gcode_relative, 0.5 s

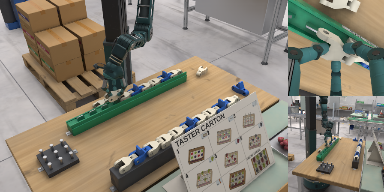R -46 -445 113, -3 -3 -100, 71 70 -4, 28, tips 0 -23 152, 20 11 152, -18 10 152. Base. Camera 262 -1548 921, -12 80 -59, 99 13 -4

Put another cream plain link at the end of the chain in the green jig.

G91 G1 X1.6 Y1.9 Z-11.8 A0.1 B-0.5 C0.5 S12.8
